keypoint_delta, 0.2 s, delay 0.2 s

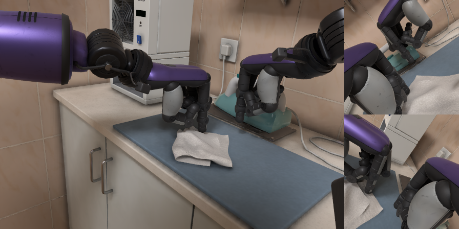R 216 285 742, -17 97 20, -28 -24 93, 0, tips 37 77 141, 30 84 218, 11 76 130, -17 70 116, -39 68 105. L 101 323 743, 38 91 18, -75 41 -52, 0, tips 36 -77 140, 30 -84 218, 11 -76 130, -18 -70 116, -39 -68 105. Camera 1204, 3 37 93, 100 -7 0

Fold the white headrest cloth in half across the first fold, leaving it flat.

R500500500500501500500501500t501500500i500500500m500500500r500500501l500500500 L502504499499502499505497503t500500500i500500500m500500500r500500500l500500500
